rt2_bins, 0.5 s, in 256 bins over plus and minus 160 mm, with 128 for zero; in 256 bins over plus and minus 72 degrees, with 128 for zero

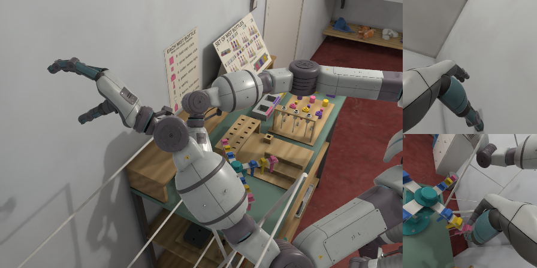R 735 362 223, 16 18 -97, -73 68 0, 5, tips 22 41 153, 24 78 155, 9 55 83. L 866 667 702, 91 37 -18, -20 0 -98, 119, tips 21 14 152, 30 -130 154, 6 -130 154. Camera 232 1080 1158, 42 -63 -65, -85 -53 -4

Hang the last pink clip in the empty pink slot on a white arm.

0 128 128 128 128 128 128 240 128 123 129 128 133 129 128 128 128 128 128 128 128 128 128 0 128 128 128 128 128 128 128 128 128
